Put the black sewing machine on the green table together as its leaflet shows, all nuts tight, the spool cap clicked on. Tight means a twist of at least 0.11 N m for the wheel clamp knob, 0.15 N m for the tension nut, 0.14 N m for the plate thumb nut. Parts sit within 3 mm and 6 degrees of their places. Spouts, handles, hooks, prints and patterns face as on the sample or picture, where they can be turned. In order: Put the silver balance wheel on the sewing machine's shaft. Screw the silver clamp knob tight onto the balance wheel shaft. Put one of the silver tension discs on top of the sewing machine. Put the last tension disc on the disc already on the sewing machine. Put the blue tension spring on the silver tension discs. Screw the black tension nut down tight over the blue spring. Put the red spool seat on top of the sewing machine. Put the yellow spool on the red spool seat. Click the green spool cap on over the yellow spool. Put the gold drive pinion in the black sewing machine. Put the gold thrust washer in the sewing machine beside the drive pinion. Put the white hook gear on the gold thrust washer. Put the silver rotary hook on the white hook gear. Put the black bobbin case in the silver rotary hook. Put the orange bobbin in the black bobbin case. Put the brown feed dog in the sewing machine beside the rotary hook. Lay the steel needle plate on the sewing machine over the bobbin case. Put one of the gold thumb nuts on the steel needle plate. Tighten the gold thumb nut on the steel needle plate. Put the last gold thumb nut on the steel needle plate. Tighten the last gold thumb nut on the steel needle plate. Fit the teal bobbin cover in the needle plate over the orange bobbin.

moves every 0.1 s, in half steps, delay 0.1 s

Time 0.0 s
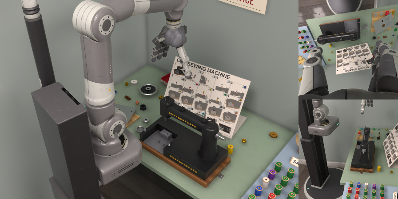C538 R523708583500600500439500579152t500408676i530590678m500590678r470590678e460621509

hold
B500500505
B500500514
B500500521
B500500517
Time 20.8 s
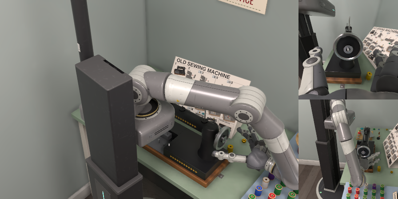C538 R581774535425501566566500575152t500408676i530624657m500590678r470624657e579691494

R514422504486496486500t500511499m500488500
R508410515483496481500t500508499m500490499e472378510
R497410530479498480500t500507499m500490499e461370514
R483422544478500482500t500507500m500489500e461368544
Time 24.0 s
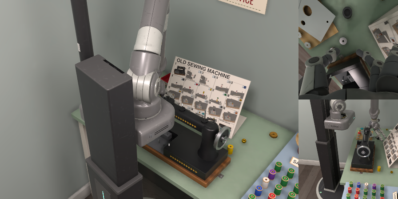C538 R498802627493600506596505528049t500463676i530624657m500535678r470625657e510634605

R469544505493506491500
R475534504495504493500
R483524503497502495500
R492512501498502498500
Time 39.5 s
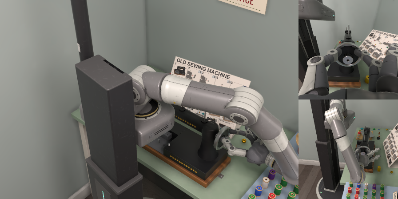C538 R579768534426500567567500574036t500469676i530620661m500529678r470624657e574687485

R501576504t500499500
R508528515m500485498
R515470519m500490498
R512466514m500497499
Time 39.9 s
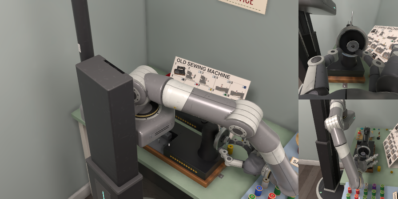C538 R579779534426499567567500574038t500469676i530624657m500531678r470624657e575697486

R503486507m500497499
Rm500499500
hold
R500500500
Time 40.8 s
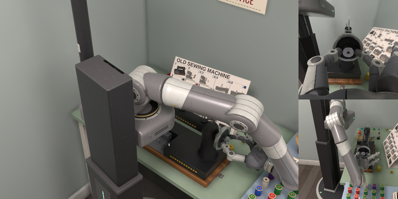C538 R580774536426500567567500574037t500469676i530624657m500529678r470624657e575694486

R519500523t500501500
R512442514
R494420497t500506499
R479436480t500514498
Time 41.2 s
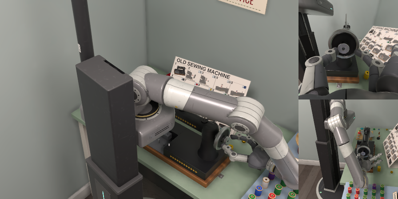C538 R583775538425500566566499575048t500458677i530624657m500529678r470624657e576695488

R467490464
R468536461t500502500e493520483
R484568483
R503582507
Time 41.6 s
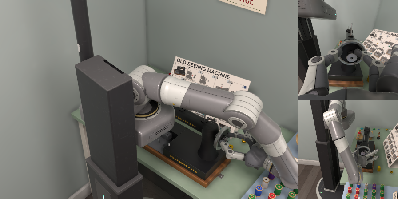C538 R578770532426499568568499574041t500470676i530624657m500534679r470624657e573689484

R518558525m500485498
R533510537t500499500
R529462535m500498500
R515428521m500501500
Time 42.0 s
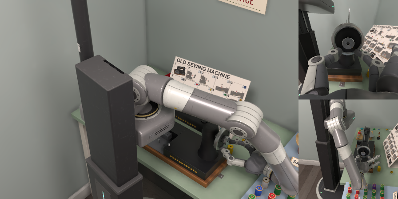C538 R582781537426499567567500574035t500470676i530624657m500528678r470624657e576701488

R496418497
R481432479t500513498
R467490464
R468538461t500503499
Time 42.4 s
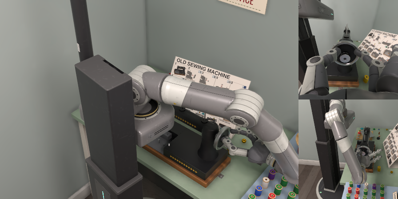C538 R581767537426500567567499574039t500466676i530624657m500529678r470624657e574687486

R485568481
R503582505t500499500
R520560525m500485497
R532512539m500490498
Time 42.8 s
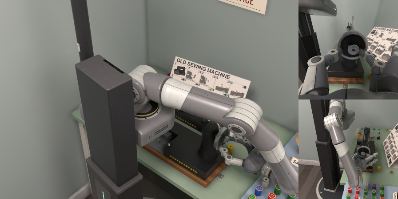C538 R578779533426499567567499574043t500470675i530624657m500536679r470624657e574698484

R529462535m500498500
R515428521e504432513
R497418495
R479434479t500513498m500501500
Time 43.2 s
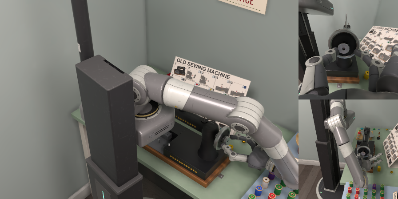C538 R583775538425500566566499575047t500458677i530624657m500528678r470624657e576695488

R467490464
R467538463t500503499
R486570484
R502578502t500499500
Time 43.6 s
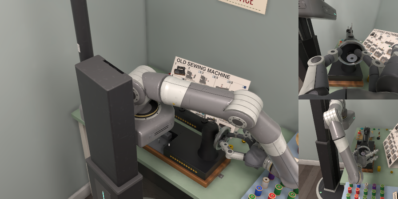C538 R577770533426499568568499574041t500470676i530624657m500534679r470624657e573689484

R510530514m500485498
R515468521m500489498
R510464516m500497499
Rm500497500
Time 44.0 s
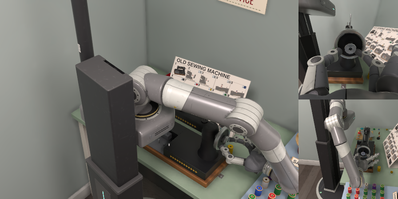C538 R579776535426499567567500574037t500469675i530624657m500530678r470624657e575695486

Rm500499500
hold
Rt500503501
Rt500504500m500499500
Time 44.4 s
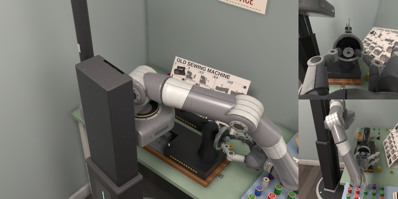C538 R580775536426500567567500574036t500469675i530624657m500528678r470624657e575693486

Rt500505500m500501500
Rt500501500m500499500
Rt500507498i500497503m500488497r500497503
Rt500513495i500493506m500477492r500493506
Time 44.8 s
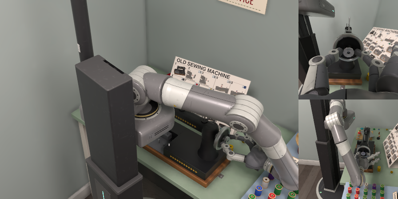C538 R580775536426500567567500574033t500472676i530624657m500528678r470624657e575693486

Rt500519493i500493506m500471488r500493506
Ri500492506m500472489r500492506
Ri500492506m500472489r500492506
Ri500492506r500492506
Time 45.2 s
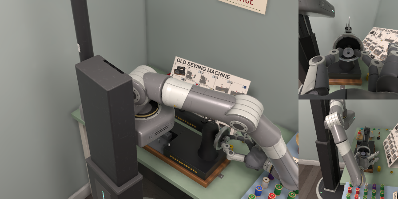C538 R580775536426500567567500574029t500473675i530616664m500526677r470616664e575693486

Ri500492505r500492505
R502500498498500502500i500492505r500492505
R502500498488500510500i500492505r500492505
R502500500477500521500i500492505r500492505
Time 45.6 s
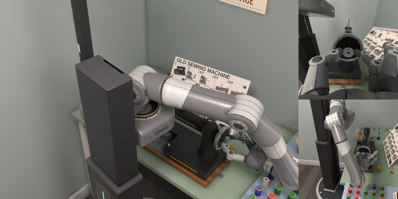C538 R580775536426500567567502574029t500473675i530606671m500526677r470606671e575693486

R502500500472500526500
R502500498472500526500
R500502498472500526500
R500502498470500526500
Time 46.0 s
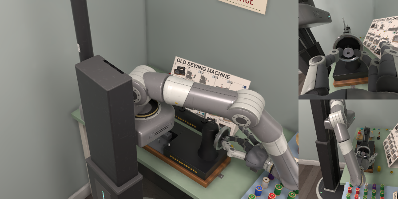C538 R580774536426500567564529571029t500473675i530599675m500526677r470599675e577692490

R500500500470498526500
R500500500474498524500
R502500500483500516500
hold
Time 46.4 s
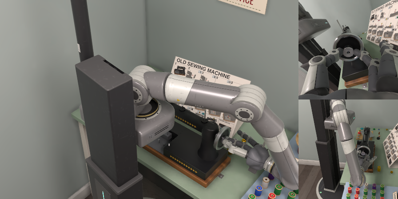C538 R580775536426500567557553563029t500473675i530599675m500525677r470599675e580691496

hold
Rt500514495m500478492
Rt500505499m500493498
Rt500499500m500501500
Rt500498500m500502500
Rt500498500m500502500
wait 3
R512500490
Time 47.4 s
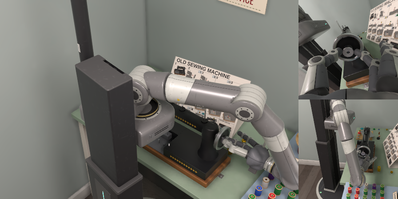C538 R580775536426500567556554562036t500470676i530599675m500528678r470599675e580691496

R522500475
R511500455e490514476
R491500442t500499500i500512493m500501500r500512493
R473500437i500515491r500515491
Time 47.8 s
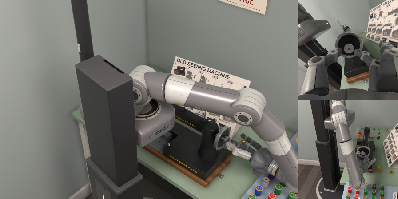C538 R583775530426500567556554562036t500470676i530599675m500529678r470599675e579693493

R461500437t500498500i500514491r500514491
R458498445i500510493m500501500r500510493
R464498456i500507494r500507494
R480500475i500506495r500506495
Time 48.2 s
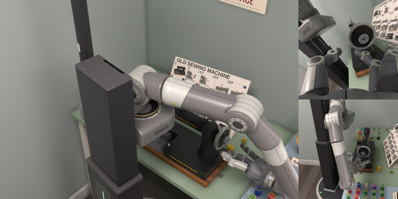C538 R575774517426500568557554562038t500468676i530615665m500529678r470615665e574692484

R493500493i500509492r500505496
hold
Ri500505496r500505496
Ri500504496r500505496 B500500499
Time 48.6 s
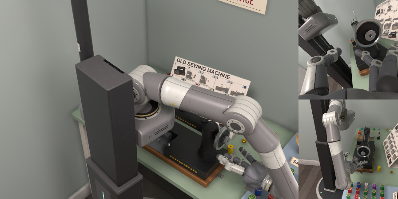C538 R573774513426500567556554562039t500468676i530622660m500530678r470620661e572692482

Ri500502498 B500500493
B500500481
R500500498 B500500466
B500500454
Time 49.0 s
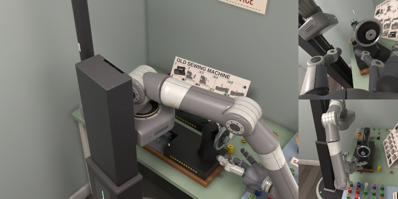C538 R572774511428500569558554561039t500468676i530625657m500530678r470624657e571692480

B500500444
B500500436
R498500498 B500500431
B500500428
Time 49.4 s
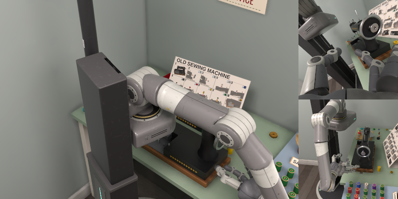C538 R569774496440500580567554550039t500468676i530625657m500530678r470625657e562692465

B500500428
B500500430
B500500435
B500500443
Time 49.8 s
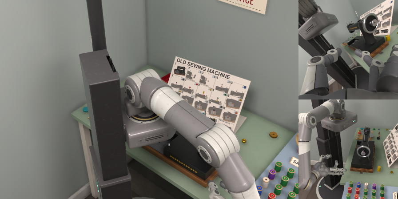C538 R560775476459500591577554534039t500468676i530625657m500530678r470625657e547692448

B500500454
R502500502 B500500466
B500500478
hold
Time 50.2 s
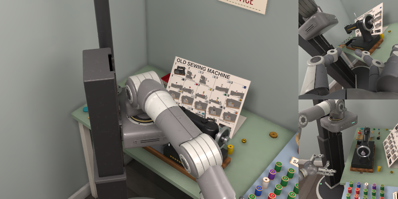C538 R552775465474500596581554522039t500468676i530625657m500530678r470625657e535692439

R502498502 B492500505
B478500516
B463499526
B452499533
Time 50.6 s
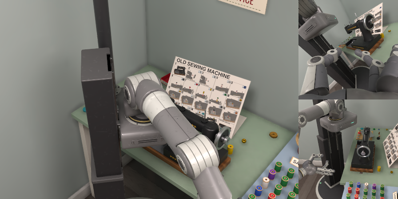C538 R549775465473500596581555523039t500468676i530625657m500530678r470625657e531692439

R498500502 B445498537
B444498538
B447498535
B456499529
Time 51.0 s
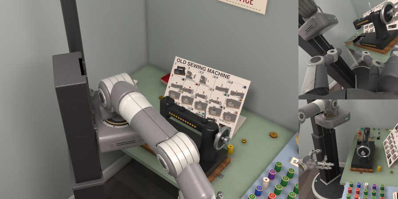C538 R531774469462500593578554532039t500468676i530625657m500530678r470625657e518692441

B467499522
B481499513
hold
hold
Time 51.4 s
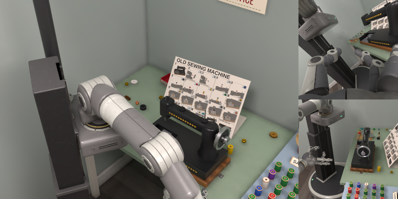C538 R520774470456500590575554537039t500468676i530625657m500530678r470625657e508692441

hold
hold
hold
hold
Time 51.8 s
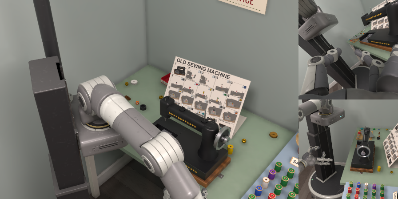C538 R520774470456500590575554537039t500468676i530625657m500530678r470625657e508692441

hold
Rt500493503m500507503
Rt500474506m500526505
Rt500455504m500546503
